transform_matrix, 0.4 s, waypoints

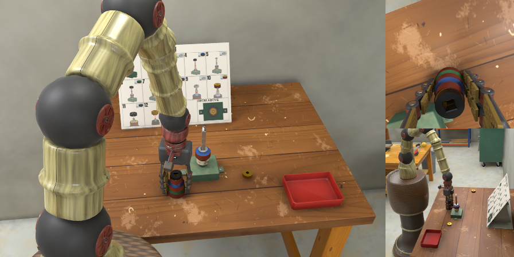R 484 -102 826, 0 0 -100, 3 100 0, 56. Camera -368 -258 1783, 76 10 -64, 13 -99 1
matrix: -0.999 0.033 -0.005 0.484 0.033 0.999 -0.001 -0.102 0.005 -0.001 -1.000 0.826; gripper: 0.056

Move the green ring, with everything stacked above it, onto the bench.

matrix: -0.999 0.033 -0.001 0.485 0.033 0.999 -0.006 -0.102 0.000 -0.006 -1.000 0.824; gripper: 0.074
